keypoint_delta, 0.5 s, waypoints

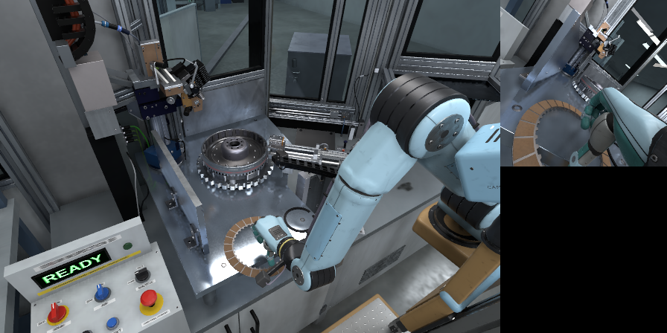R 17 685 516, -28 83 48, -41 -56 72, 53, tips 14 -36 106, 19 31 93, 5 33 83, -9 31 87, -17 32 72. Camera 727, 0 64 77, 100 0 0

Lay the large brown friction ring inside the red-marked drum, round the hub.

R486525524530511448519537468t501500500i500500500m500501501r500500500l500500501
